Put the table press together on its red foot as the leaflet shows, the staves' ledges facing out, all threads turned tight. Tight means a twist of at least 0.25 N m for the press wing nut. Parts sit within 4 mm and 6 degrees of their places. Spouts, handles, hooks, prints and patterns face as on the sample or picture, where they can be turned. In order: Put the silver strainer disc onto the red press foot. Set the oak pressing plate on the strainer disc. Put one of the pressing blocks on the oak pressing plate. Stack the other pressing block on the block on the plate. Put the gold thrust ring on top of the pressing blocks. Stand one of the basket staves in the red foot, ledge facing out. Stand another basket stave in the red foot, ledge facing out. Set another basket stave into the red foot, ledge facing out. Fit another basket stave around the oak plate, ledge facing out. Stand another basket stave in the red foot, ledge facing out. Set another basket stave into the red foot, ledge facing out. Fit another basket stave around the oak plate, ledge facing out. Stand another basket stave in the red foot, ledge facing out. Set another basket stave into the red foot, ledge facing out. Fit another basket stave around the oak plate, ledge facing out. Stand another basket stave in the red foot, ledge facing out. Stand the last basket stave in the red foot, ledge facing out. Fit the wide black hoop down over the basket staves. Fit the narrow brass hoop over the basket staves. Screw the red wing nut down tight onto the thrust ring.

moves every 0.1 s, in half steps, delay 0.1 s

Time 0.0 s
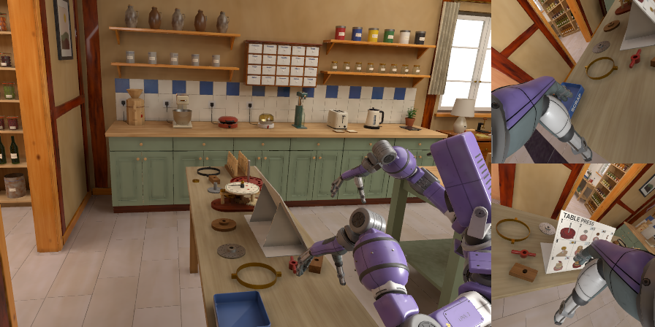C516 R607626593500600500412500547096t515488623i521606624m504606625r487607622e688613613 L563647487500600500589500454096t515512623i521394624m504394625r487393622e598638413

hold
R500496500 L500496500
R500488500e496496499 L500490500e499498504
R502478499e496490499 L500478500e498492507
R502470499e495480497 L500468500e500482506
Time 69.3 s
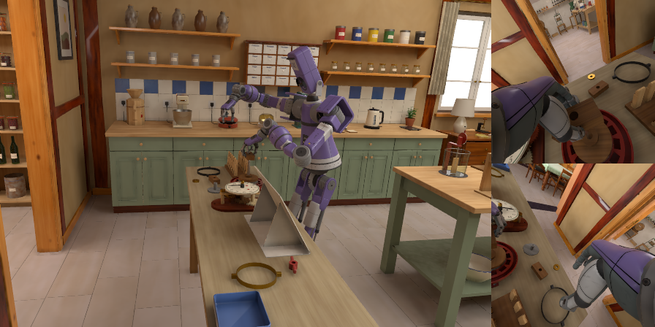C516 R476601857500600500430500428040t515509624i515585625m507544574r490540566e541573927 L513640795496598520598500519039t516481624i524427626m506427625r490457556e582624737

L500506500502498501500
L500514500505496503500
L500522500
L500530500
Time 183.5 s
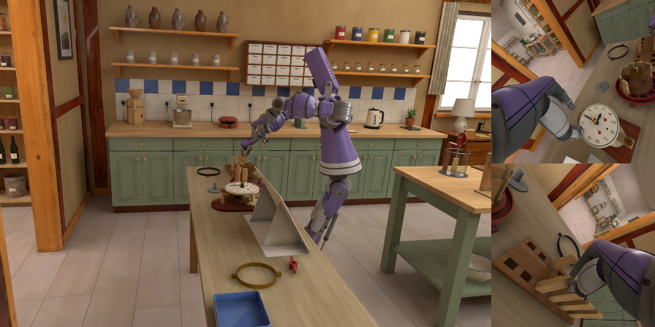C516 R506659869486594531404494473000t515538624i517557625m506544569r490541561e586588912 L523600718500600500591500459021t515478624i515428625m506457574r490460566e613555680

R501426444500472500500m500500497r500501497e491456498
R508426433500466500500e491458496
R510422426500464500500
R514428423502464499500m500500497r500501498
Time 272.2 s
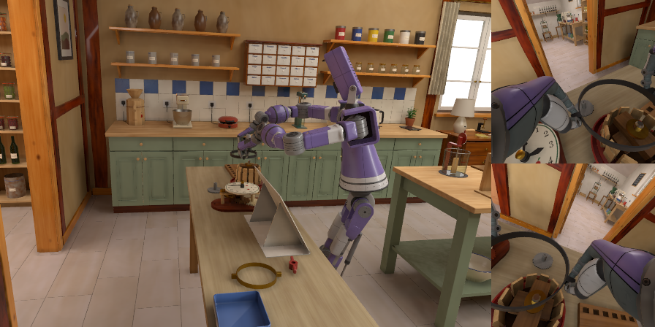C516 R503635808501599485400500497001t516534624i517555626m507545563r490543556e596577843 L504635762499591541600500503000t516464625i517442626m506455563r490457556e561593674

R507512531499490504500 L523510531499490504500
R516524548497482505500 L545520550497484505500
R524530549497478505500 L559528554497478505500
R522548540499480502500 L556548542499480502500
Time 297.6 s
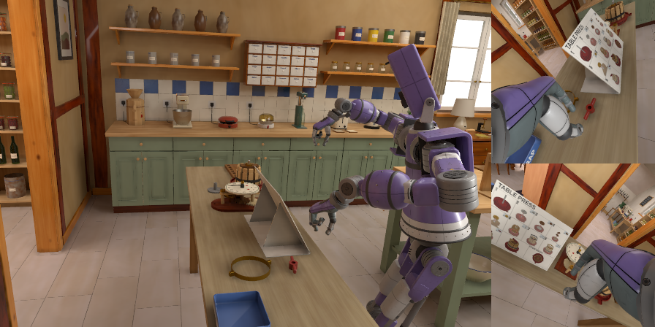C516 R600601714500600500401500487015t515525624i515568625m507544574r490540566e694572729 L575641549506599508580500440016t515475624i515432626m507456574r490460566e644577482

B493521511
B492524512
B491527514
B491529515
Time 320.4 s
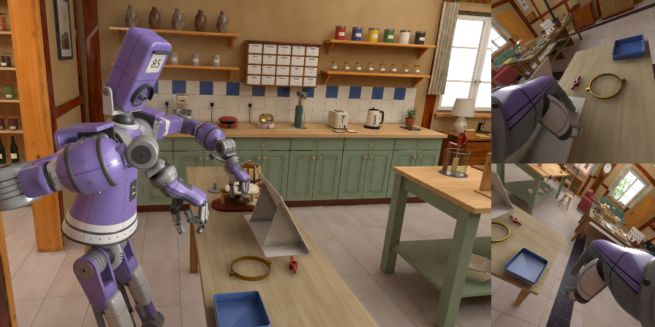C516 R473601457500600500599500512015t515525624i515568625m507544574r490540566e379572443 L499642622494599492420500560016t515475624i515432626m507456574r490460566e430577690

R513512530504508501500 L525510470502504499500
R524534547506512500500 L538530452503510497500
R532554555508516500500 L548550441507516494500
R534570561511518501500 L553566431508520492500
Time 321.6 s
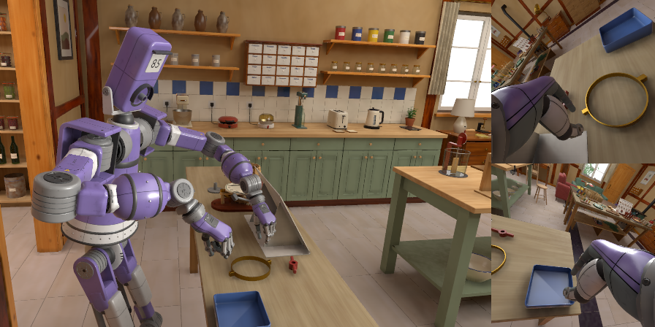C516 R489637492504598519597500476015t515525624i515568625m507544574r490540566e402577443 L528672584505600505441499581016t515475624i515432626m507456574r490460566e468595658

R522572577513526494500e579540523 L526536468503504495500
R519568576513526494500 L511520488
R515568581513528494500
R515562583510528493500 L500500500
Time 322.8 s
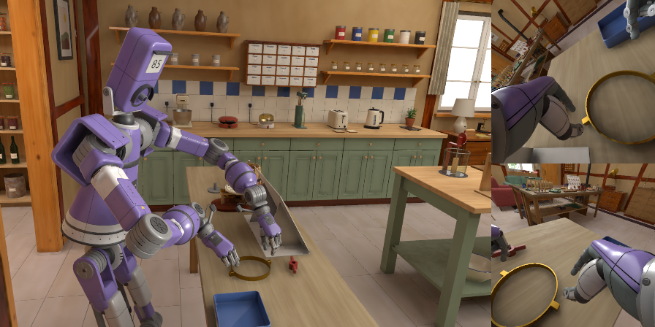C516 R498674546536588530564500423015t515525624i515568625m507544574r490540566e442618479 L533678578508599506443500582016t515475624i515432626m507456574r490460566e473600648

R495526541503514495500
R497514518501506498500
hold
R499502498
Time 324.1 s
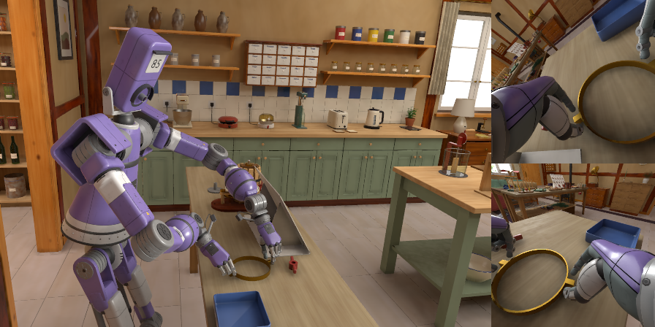C516 R497689553543587526553500415015t515525624i515568625m507544574r490540566e441629494 L533688577509599506446500584016t515475624i515432626m507456574r490460566e472605643

L500506500
hold
hold
Rt500502500i500498500 Lt499498501i500504500
Rt500504500i500496500 Lt499496501i500506500
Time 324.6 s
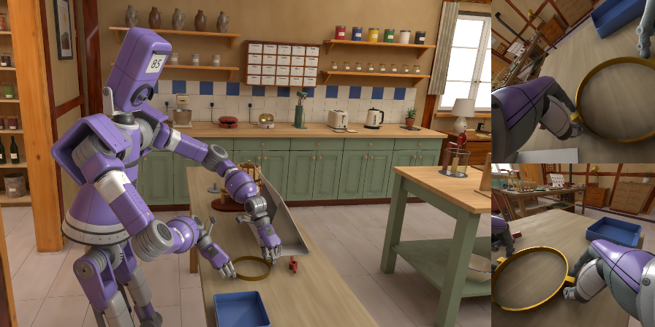C516 R496690553542587527553500415015t515525624i515568625m507544574r490540566e441629494 L533690577509599506446500584016t515475624i515432626m507456574r490460566e472606642

Rt500504500i500496500 Li500506500
Rt500504500i500496500 Lt500494500i501506500
Rt500503500i500496500 Lt500494500i501506500
Rt500503500i501496500 Lt500494500i501506500
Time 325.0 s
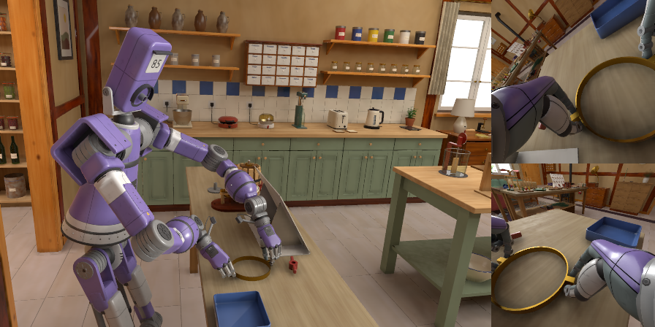C516 R496690553542587527553500415009t515530624i515564625m507544574r490540566e441629494 L533690577509599506446500584007t515470625i516439626m507456574r490460566e472606642

Rt500503500i501495500 Lt500494500i500506500
Rt500503500i501495500 Lt500494499i500501499
Rt500503500i500496500 Lt501494498i501506498m500500499
Rt500503500i500495500 Lt501488496i502512495m500500497r500500498
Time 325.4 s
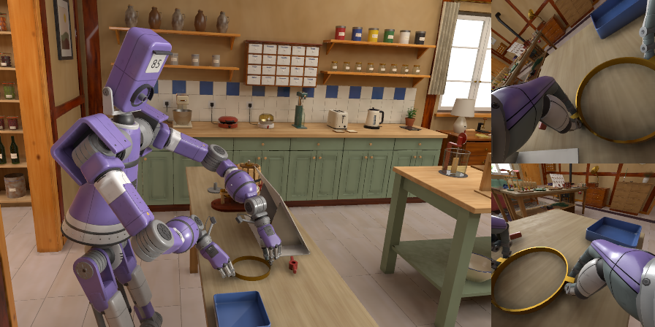C516 R496690553542587526553500415003t515533624i516559626m507544574r490540566e441629494 L533690577509599506446500584002t515466625i516442626m507456575r490460566e472606642

Rt500502499i500497499 Lt502484494i503519493r500500497
Rt500508497i501491496m500500498r500500498 Lt502483494i503519493m500500497
Rt501515495i503486494m500500497r500500497 Lt502483494m500500497r500500497
Rt502517495i503485494 Lm500500497r500500497
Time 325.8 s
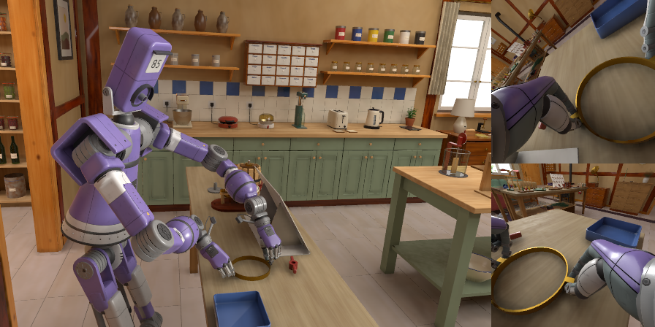C516 R496690553542587526553500415001t515534624i516556625m507544573r490540565e441629494 L533690577509599506446500584000t515465625i516444626m507456571r490460563e472606642

R498498501m500500497r500500497 L500496500m500500497
R500484500t501515495i502485494m500500497r500500497 L500484500m500500497r500500497
R500466500i502484494m500500497 L500466500
R500444500m500500497r500500497 L500444500m500500497r500499497e505466519
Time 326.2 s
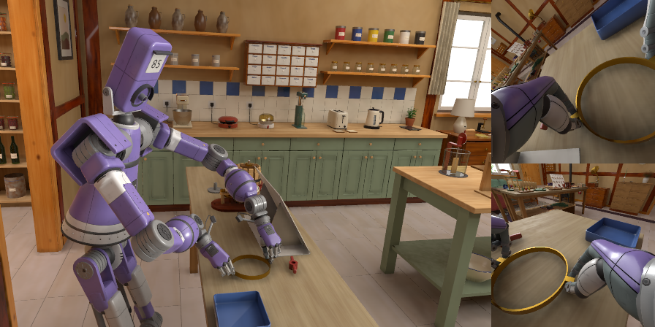C516 R496688553542587526553500415000t516535624i517557625m507544570r490541561e441629494 L533688577509599506446500584000t515465625i516444626m507456568r490460560e472606643

R500428500 L498428501e507456525
R502418499m500500497r500501497 L500418500m500500497r500499498
R498418501e522474490 L498418501
R500414500m500500497r500501498e524470491 L500414500
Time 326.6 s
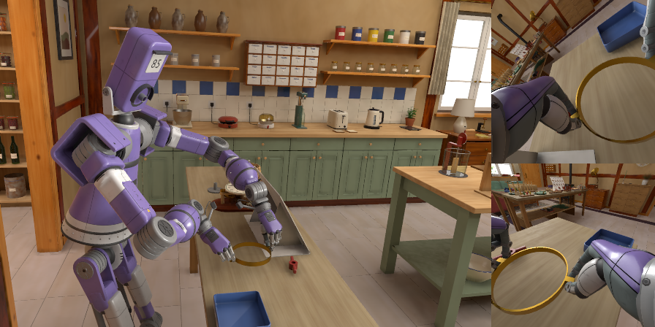C516 R496673553542587527553500415000t515535624i516557625m507544566r490541558e444625491 L533673577510599506446500584000t515465625i516444626m507456565r490459557e473598648

R500412500e523470493 L500410500m500499498r500499499
R500414500m500501497r500501499e522472498 L500414500
R500414500e523470500 L500412500
R502414499e526468503 L500414500
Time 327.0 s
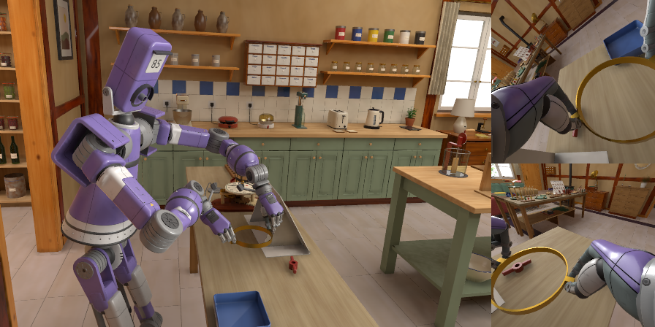C516 R496654553542587527553500415001t515535624i516557625m507545563r490542556e448619489 L533654577510599506446500584001t515465625i516444626m507455563r490458556e473589653

R502416501e543432498 L502414499
R501414502e561390495 L500414500
R500414500e557372496 L500412500
R499416498e541380499 L498416501
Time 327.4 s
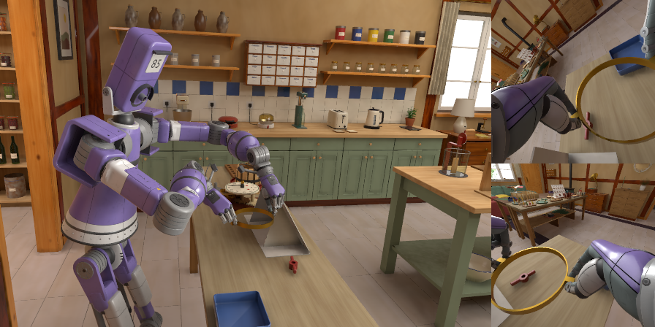C516 R497636554543586527553500415001t515535624i516557625m507545563r490542556e457605489 L533636577510599506446500584001t515465625i516444626m507455562r490458556e473581655

R500416500e527396501 L500416500
R500414500e519404501 L500414500
R500418500e511416501 L500418500
R500434500e504436501 L500434500
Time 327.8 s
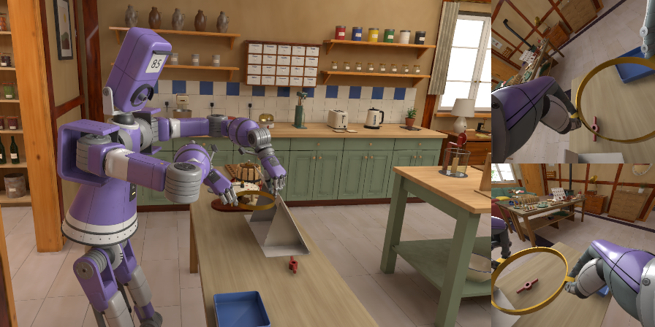C516 R496619553543586527553500415001t515535624i516557625m507545563r490542556e464582489 L533619577509599506446500584001t515465625i516444626m507455562r490458556e473573656

R500450500e501454502 L502450499
R500474500e501476502 L500476500501502502500
hold
hold
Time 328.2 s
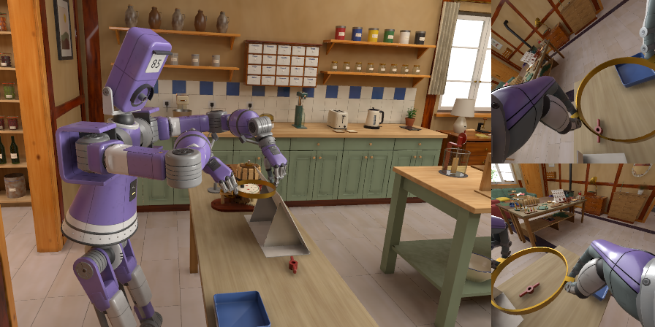C516 R496610553542587527553500415001t515535624i516557625m507545563r490542556e464572489 L533610577509599506447500584001t515465625i516444626m507455562r490458556e473568655

hold
R500498500 B500501501
B501503503
B502506505
B503509506
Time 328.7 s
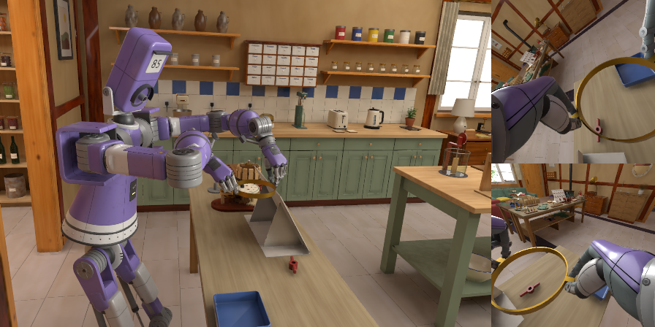C516 R497610554542587527553500415001t515535624i516557625m507545563r490542556e465572490 L533610578509599506446500584001t515465625i516444626m507455562r490458556e473569656

B503512508
B503515510
B504517513
B505519514
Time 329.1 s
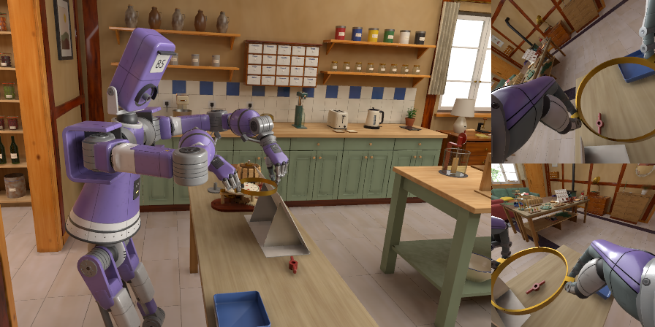C516 R499610561542587528555500417001t515535624i516557625m507545563r490542556e468572496 L535610586509599506444500583001t515465625i516444626m507455562r490458556e473569662

B506521515
B506524517
B507526519
Rt502515495r500501499 Lt500482494r499499500 B507528521
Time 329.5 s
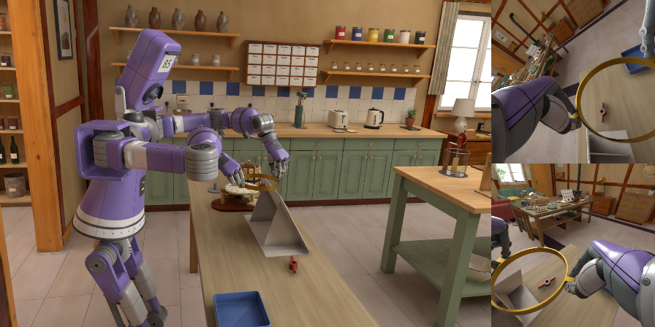C516 R503610574540587530559500419001t515535624i516557625m507545563r490542556e475572507 L537610600508599506441500581001t515465625i516444626m507455562r490458556e473569674

B507530522
B508532523
B508533524
L500498500 B509535526
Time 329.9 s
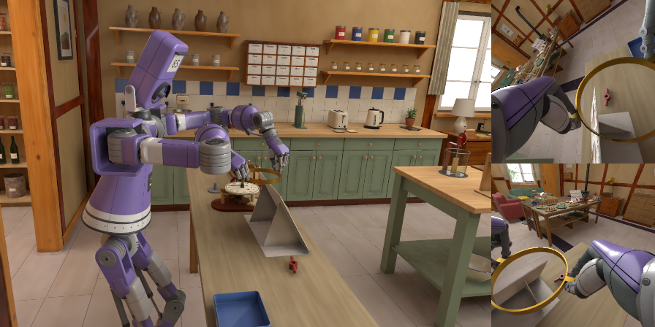C516 R507610593538587532564500423001t516535624i516557625m507545563r490543555e483572524 L540610621508599507436500577001t515465625i516444626m507455562r489457556e470569690

B509536526
B509537527
B509540528
B510540529
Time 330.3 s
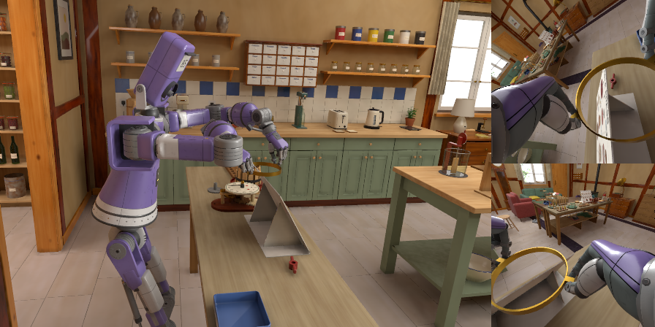C516 R510610615536587535570500428001t516535624i517557625m507545563r490543555e492572546 L541610647507599507430500571001t515465625i516444626m507455562r489457556e466569710

B510541530
B510541530
B510541530
B510542531
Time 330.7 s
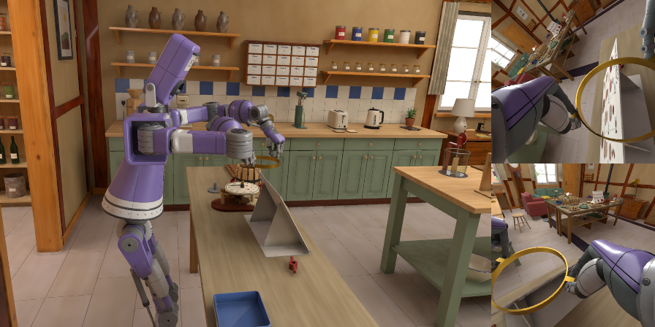C516 R512610642533587538575500434001t516535624i517557625m507545563r490543555e500572571 L540610676507599508424500565001t515465625i516444626m507455562r489457556e460569732

B510543531
B510542530
B510541530
B510541530
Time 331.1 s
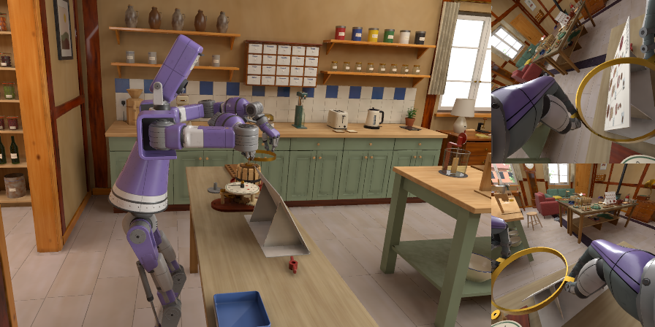C516 R511610669529587541581500441001t516535624i517557625m507545563r490543555e506572597 L536610705506599508419500558001t515465625i516444626m507455562r489457556e451569754

B510541530
B510541529
B510540528
B510539528
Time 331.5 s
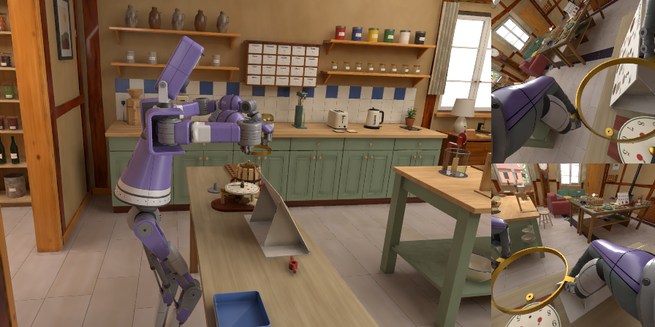C516 R508610695526587543586500449001t516535624i517557625m507545563r490543555e509572623 L530610733505599509414500551001t515465625i516444626m507455562r489457556e441569775

B509536527
B508535526
B508534525
B508532523
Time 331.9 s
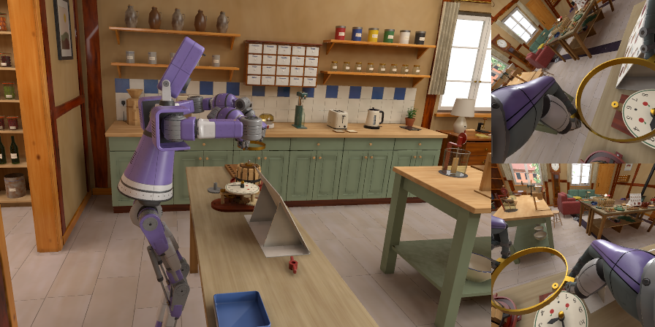C516 R504610719522587545590500456001t516535624i517557625m507545563r490543555e510572647 L522610758505599509410500544001t515465625i516444626m507455562r489457556e431569793

B508530521
B507528520
B506526519
B506523518
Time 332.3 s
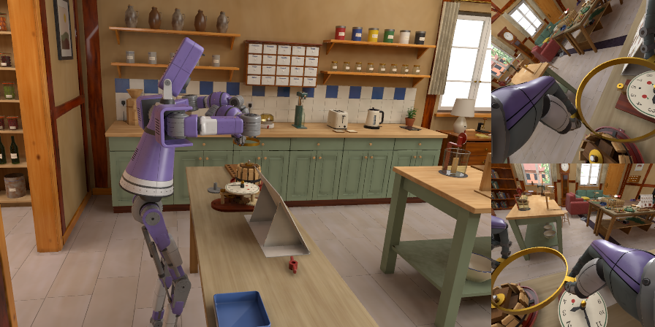C516 R498610738519587546592500461001t516535624i517557625m507545563r490543555e510572667 L515610779504599510407500538001t515465625i516444626m507455562r489457556e421569807

B506522516
B505519514
B504517512
B504515511
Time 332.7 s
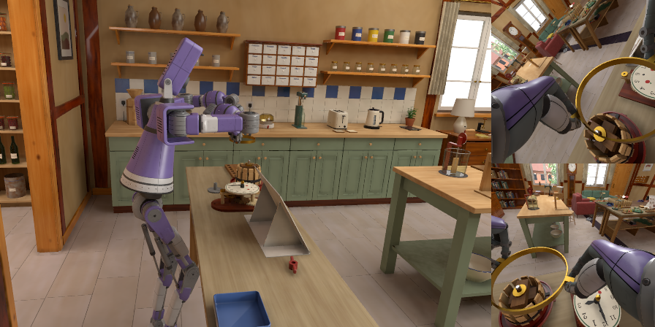C516 R494610752517587547594500466001t516535624i517557625m507545563r490543555e508572681 L508610793504599510406500533001t515465625i516444626m507455562r489457556e413569817

B503512509
B503510507
B502507505
B501504503
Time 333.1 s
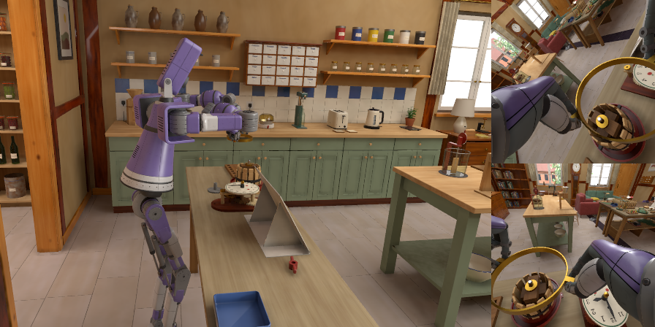C516 R491610759516587548595500469001t516535624i517557625m507545563r490543555e507572689 L504610801503599510405500531001t515465625i516444626m507455562r489457556e408569823

hold
hold
hold
hold
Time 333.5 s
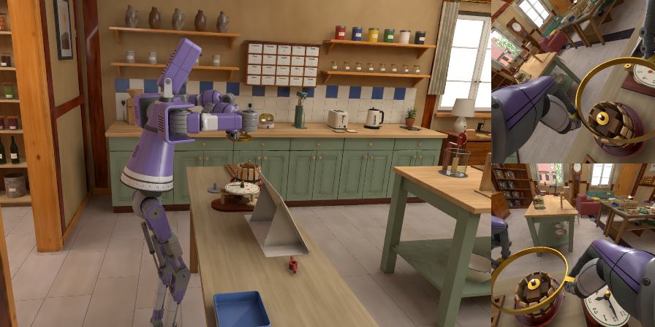C516 R490610760515587548595500469001t516535624i517557625m507545563r490543555e507572690 L503610802503599510405500530001t515465625i516444626m507455562r489457556e407569824

hold
hold
hold
R516502504500494500500e504486484 L508502506500494500500
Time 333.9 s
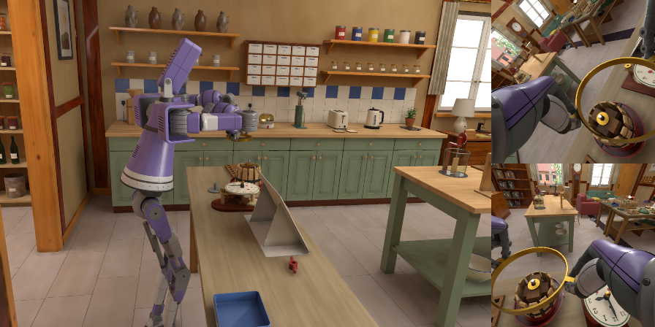C516 R490610760515587548595500469001t516535624i517557625m507545563r490543555e507572690 L503610802503599510405500530001t515465625i516444626m507455562r489457556e407569824

R534508509500488500500e509486466 L516508514500488500500
R552524514499480498500e511500451 L521526521499482498500
R560544520499476498500e511518449 L522546527499476498500
R559560525499474498500e508528456 L517562532499474498500
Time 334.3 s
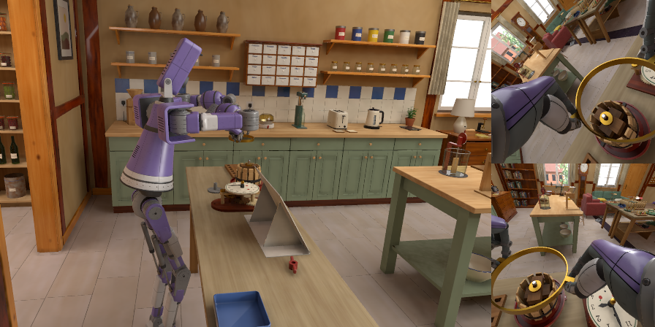C516 R496612762512587548597500477001t516535624i517557625m507545563r490543555e509571685 L506612805503599510403500523001t514465625i516443626m507455562r489457556e409569823

R554568528499474498500e505534465 L514570534499474498500
R548570530499474498500e501534475 L509574533499474498500
R546570531499474498500e501532481 L507572531499474498500
R547574533499472498500e500532485 L504576530499474498500
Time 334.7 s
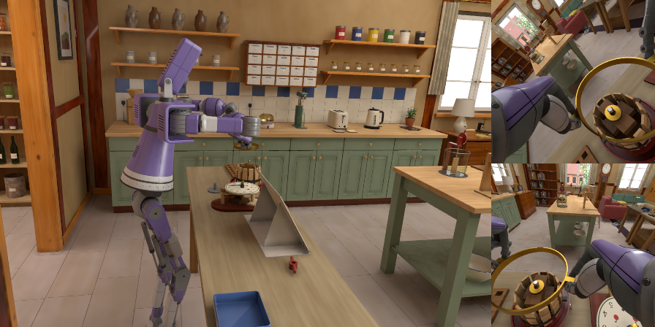C516 R508626768504587549600498495001t516535624i517557625m507545563r490543555e510577677 L509626812502600510400502504001t514465625i516443626m507455562r489457556e411574823

R546572531500472500500e499532490 L503574526499474498500
R538572523502478499500e496532495 L501572518499478498500t502483493i503518492
R524578512502484499500e496538499 L498576509500484500500
R510562506502490499500 L499560504500492500500
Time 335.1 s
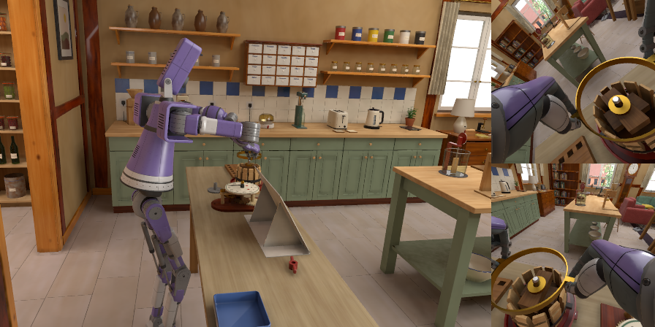C516 R517641774495587548599498514001t516535624i517557625m507545563r490543555e509584675 L509642817501600509401502486001t515465625i516443626m507455562r489457556e412582822

R503544503 L498544501500496500500
R501522502 L498522501
R498508501
hold
